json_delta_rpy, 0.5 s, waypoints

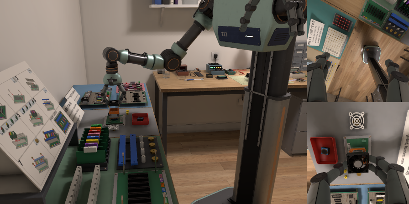R 548 -375 110, 0 0 -100, 92 -38 0, 46, tips 0 -31 145, 12 31 147, -12 31 147. L 411 362 495, 0 0 -100, 0 -100 0, 126, tips 0 75 145, 12 -74 147, -12 -74 147. Base. Camera 948 782 526, -45 -83 -33, -88 48 0

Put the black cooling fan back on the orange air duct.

{"right": {"position": {"x": 0.0, "y": 0.0, "z": -12.0}, "rotation": {"roll": 0.1, "pitch": 0.1, "yaw": -0.5}, "grip": 0.24, "thumb": {"thumb_x": 0.0, "thumb_y": 8.7, "thumb_z": -1.5}, "index": {"index_x": 0.0, "index_y": -6.5, "index_z": -0.9}, "middle": {"middle_x": 0.0, "middle_y": -6.6, "middle_z": -0.9}}, "left": {"position": {"x": -0.3, "y": 0.0, "z": 0.1}}, "base": {"forward": 0.2, "left": 0.2, "turn_left": 0.0}}
